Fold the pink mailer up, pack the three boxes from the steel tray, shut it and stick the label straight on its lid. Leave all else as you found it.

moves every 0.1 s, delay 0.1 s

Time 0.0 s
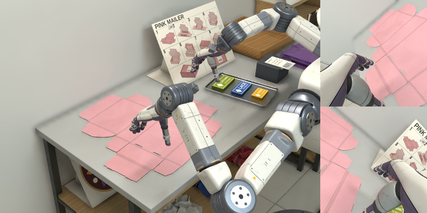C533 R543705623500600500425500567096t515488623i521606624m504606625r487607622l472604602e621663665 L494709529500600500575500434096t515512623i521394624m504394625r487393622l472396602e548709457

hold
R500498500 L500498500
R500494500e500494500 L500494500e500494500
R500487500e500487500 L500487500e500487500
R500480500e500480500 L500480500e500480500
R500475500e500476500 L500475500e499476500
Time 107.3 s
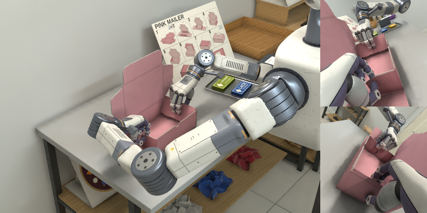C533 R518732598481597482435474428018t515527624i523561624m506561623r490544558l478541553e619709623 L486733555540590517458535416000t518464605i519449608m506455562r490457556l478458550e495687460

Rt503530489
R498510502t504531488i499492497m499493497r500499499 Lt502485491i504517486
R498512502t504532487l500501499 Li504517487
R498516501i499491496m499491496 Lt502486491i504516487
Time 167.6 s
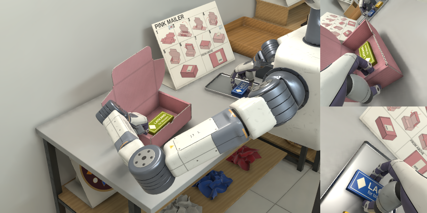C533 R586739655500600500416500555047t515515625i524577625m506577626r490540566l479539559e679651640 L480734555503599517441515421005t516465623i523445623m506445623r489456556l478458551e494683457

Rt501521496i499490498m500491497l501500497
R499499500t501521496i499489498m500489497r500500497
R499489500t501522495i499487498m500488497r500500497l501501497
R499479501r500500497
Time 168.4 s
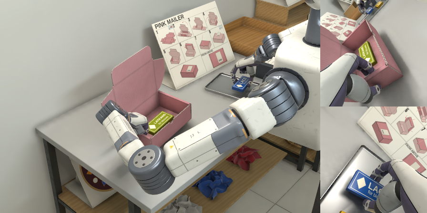C533 R587732655500600500416500555044t515517624i524576625m506576625r490540559l479540553e680646640 L480734555503599517441515421005t516465623i523445623m506445623r489456556l478458551e494683457

hold
R498489501t502521496i499490499m500490498r500501499
R498468501t502520496m500491498r499501499l500501499
R496454499
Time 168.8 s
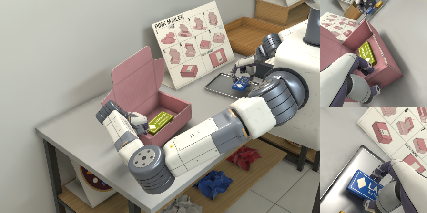C533 R586730655500600500416500555044t515517624i523576625m506576625r490541557l479541552e681642639 L480734555503599517441515421005t516465623i523445623m506445622r489456556l478458551e494683457

R491453495t501519496r500501499
R482465488t501518497r500501499
R472478481499501500500i499491498m500492498r500502499
R463490473
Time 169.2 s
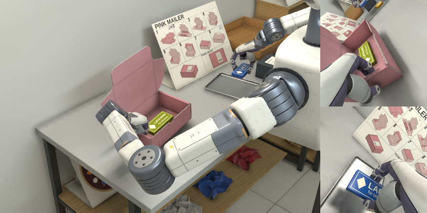C533 R582713652500600500416500555044t515517624i523576625m506576625r490542556l478542551e681641639 L480734555503599517441515420005t516465623i523445623m506444623r489456556l478458551e494683457

R457497469e470580513
R454501467500501500500e455585510
R452502466t502520496i499490498m499491497e444576507
R453502466500501499500
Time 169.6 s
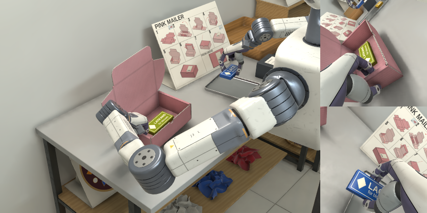C533 R566711639500600499417500556044t515517624i523576625m506576625r490543556l478542551e665672643 L480734555503599516441515420005t516465623i523445623m506445623r489456556l478458551e494683457

R453501466500501499500t502521496
R453501466t501522496i500489499m500490498
R453502465500501500500t501523495i500488498
R453502465500501500500
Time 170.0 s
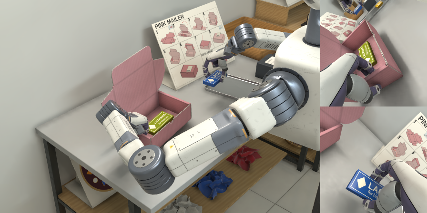C533 R549712625500600499418501557044t515517624i524576625m506576625r490543556l478542551e639690641 L480734555503599517441515421005t517465623i523445623m506445623r489456556l478458551e494683457

R453503466500501500500t501522496i499489498
R453502466501501500500t502520496
R453503466i499490498m500491497
R453502466500501500500t502519497m500491498e444505479
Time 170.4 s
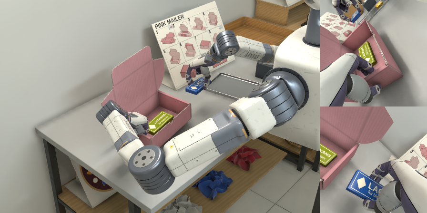C533 R531712611500600500419500558044t515517624i524576625m506576625r490543556l478542551e615697634 L480734555503599517441515420005t517465623i523445623m506445623r489456556l478458551e494683457

R453503466500502500500t501518497i499491499m500492498e447502477
R453503466e449500475
R454503466500501500500e452499472
R455504468e457497472
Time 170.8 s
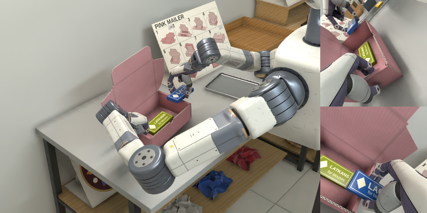C533 R513713598500600500420500560044t515516624i524576625m507576625r490543556l478542551e595697624 L480734555503599517441515420005t517465623i523445623m506444623r489456556l478458551e494683457

R457506469500501500500e461497471
R466515475t501518497e474500476
R478527484t501517497e489506483
R489538494
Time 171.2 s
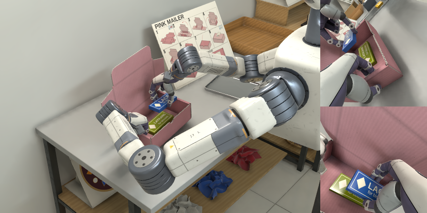C533 R499716586501600500421500561044t515516624i524576625m507576625r490543556l478542551e583697614 L480734555503599517441515421005t517465623i523445623m506444623r489456556l478458551e494683457

R495545499
R498540501
R499531501
R499518501t501509499i500496499m500496499
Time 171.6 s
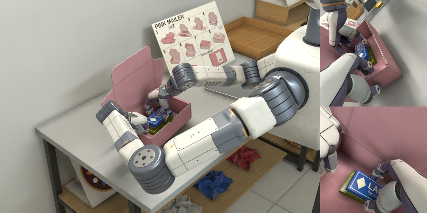C533 R497732585501600500421500561044t515516624i524576626m507576625r490543556l478542551e587702612 L480734556503599517441515421005t517465623i523445623m506444623r489456556l478458551e494683457

Rt500501500i500501500m500500501
Rt500498500i500502500m500502500
R498503500t500496500i500504500m500504500
Rt500492500i500509500m500509500r500499502l500499501
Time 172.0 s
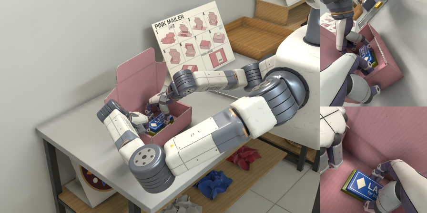C533 R497734585500600500421500561048t515514624i524578625m506577625r490543556l478542551e587703612 L481734556502599516441514421005t516465623i523445623m506444623r489455557l478458551e494683457

Ri500507500m500511501r500496503l501497503
Rt500497500r500499505l501498505
Rm500501500r500499503l500499503
Rr500500502l500500502
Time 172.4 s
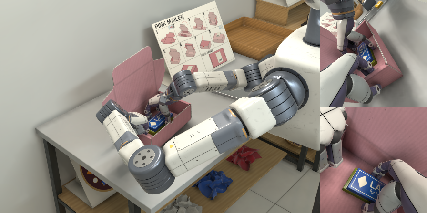C533 R497735585500600500421500561064t515508625i524585625m506588626r490541560l479539555e587703612 L480734556503599517441515421005t517465623i523445623m506444623r489456556l478458551e494683457

Rm500498500r500501504l500500502
Rr500501504
Rr500500502l501500502
Rr500499501
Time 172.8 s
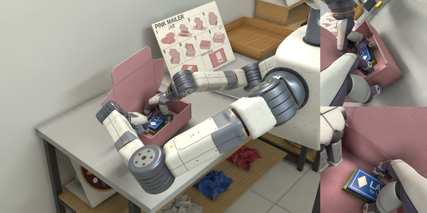C533 R497735585500600500421500561062t515508624i524585625m506586626r490541564l479539558e587703612 L480734556503599517441515421005t517465623i523445623m506444623r489456556l478458551e494683457

R498498501i500501500r500499501l500500502
R498478501
R499457501r500500501l500500501e488484507
R502445502e486480509 L500512498
R507450505e490480512
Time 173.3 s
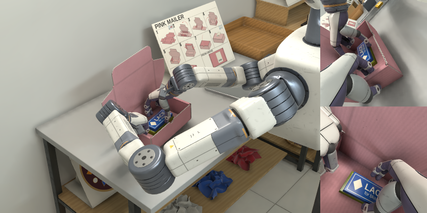C533 R497723585500600500421500561063t515508624i524586625m506586626r490540566l478539559e584698614 L480734556503599517441515421005t517465623i523445623m506444623r489456556l478458551e494683457

R519466512e505481524
R533482520e522488532 L501512499
R545496526499499499500e538498534
R551501529e548504531 Li499504498
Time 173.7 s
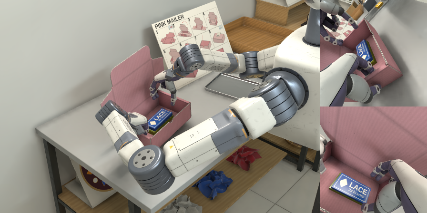C533 R507711590500600500421500561063t515508624i524586625m506586626r490541566l479539559e591693624 L480734555503599517441515421005t517464623i523445624m506444623r489456556l478458551e494683457

R552503529e553504529
R552504529500499500500
R552504529
R552503530500498499500
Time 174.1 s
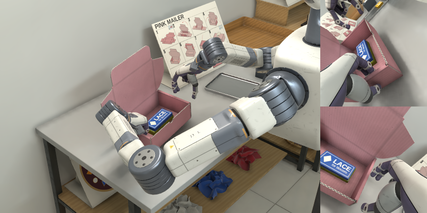C533 R528711602499600500420499560063t515508624i524586625m506586626r490541566l479539559e613694635 L480734555503599517441515421005t517464623i522445623m506444623r489456556l478458551e494683457

R552503530
R553503530
R552503529500499499500e574472515
R552502529
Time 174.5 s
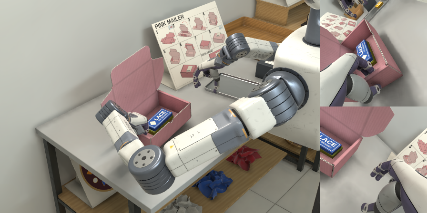C533 R549712613500600500419500558063t515508624i524586625m506586626r490541566l479539559e640688642 L480734555503599517441515421005t517464623i522445623m506444623r489456556l478458551e494683457

R552502530
R552503530499499500500
R552503530
R552502529500499500500
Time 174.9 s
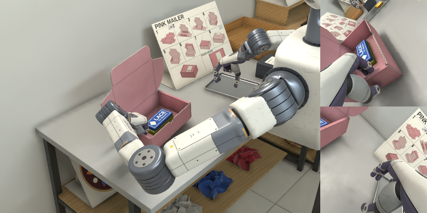C533 R570713625500600500418500557063t515508624i524586625m506586626r490541566l479539559e670664643 L480734555503599517441515421005t517464623i522445623m506444623r489456556l478458551e494683457

R552501529500499499500
R551501529500498499500e532397471
R551502530e521412466
R549506528e515437467
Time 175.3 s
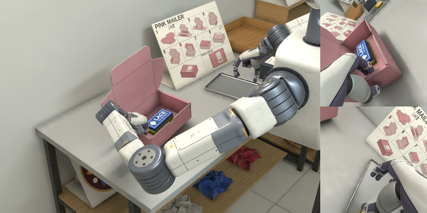C533 R590714636500600500417500555063t515508624i524586625m506586626r490541566l479539559e685625633 L480734555503599517441515421005t517464623i522445623m506444623r489456556l478458551e494683457

R536521520e510477483
R520534512499499500500
R506529505
R501514503
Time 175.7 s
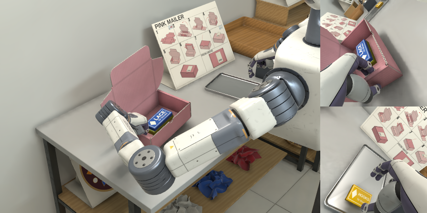C533 R603722643500600499416500555063t515508624i524586625m506586626r490541566l479539559e688622630 L480734555503599517441515421005t517464623i522445623m506444623r489456556l478458551e494683457

hold
hold
hold
hold
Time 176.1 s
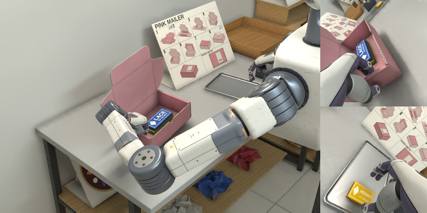C533 R603724643500600499416500555063t515508624i524586625m506586626r490541566l479539559e688623630 L480734555503599517441515421005t517464623i522445623m506444623r489456556l478458551e494683457

R499518501
R500535502
R500541502
R499534502
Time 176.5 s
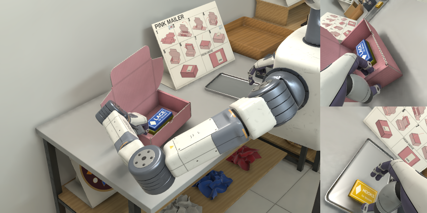C533 R604732643500600499416500555063t515508624i524586625m506586626r490541566l479539559e687631633 L480734555503599517441515421005t517464623i522445623m506444623r489456556l478458551e494683457

R499520500
hold
hold
Rt500506500i500494500m500494500
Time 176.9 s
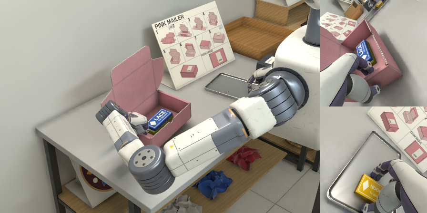C533 R604739643500600499416500555063t515508624i524586625m506586626r490541566l479539559e686635635 L480734555503599517441515421005t517464623i522445623m506444623r489456556l478458551e494683457

R498501501t500512500i500488500m500488500
Rt500506500i500492500m500493500
Rt500506499i499498499m500497499
Rt501514498i499495499m500494498r500500497l500501498
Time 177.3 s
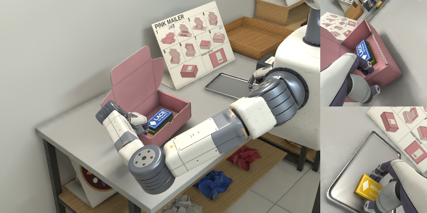C533 R604739643500600499416500555046t515515625i524577626m506577626r490541566l479539559e686635635 L480734555503599517441515421005t517464623i522445623m506444623r489456556l478458551e494683457

Rt502522496i499491499m500490497l501500497
R499498500t501521496i499489499m499489497r500500497l501501497
R499488500t501522495i499487498m499487497r500500497l501501498
R499479501r500500497l500500498
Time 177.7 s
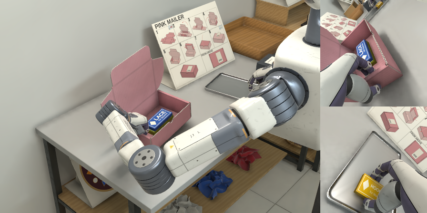C533 R604738643500600499416500555043t515519624i523576625m506576625r490541562l479540556e686634634 L480734555503599517441515421005t517464623i522445623m506444623r489456556l478458551e494683457

R498482501r500500497l500500498
Rt501523495r500500497l500500498
R498499501
Rr500501498l500501498
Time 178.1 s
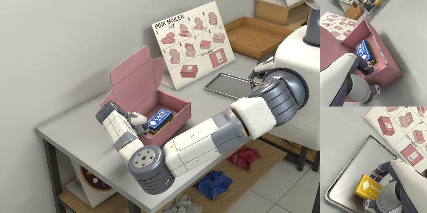C533 R604732643500600500416500555042t515518624i523576625m506576625r490540559l479540554e687630633 L480734555503599517441515421005t517464623i522445623m506444623r489456556l478458551e494683457

hold
hold
R499478501r499501499l500501499
R498457500
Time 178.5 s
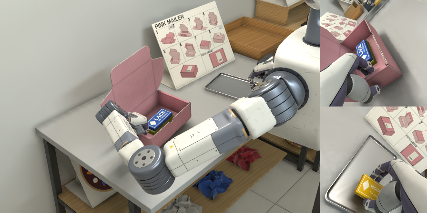C533 R604730643500600499416500555042t515518624i523576625m506576625r490542557l478541552e687629632 L480734555503599517441515421005t517464623i522445623m506444623r489456556l478458551e494683457

R493448497
R485457492500500500500r500501499
R472472487
R461485482500501500500
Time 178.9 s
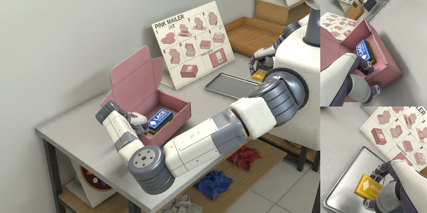C533 R599713640500600500416500555042t515518624i523576625m506576625r490543556l478542551e687617628 L480734555503599517441515421005t517464623i522445623m506444623r489456556l478458551e494683457

R453496477
R449500475
R448501475500501500500
R449501475e457609521
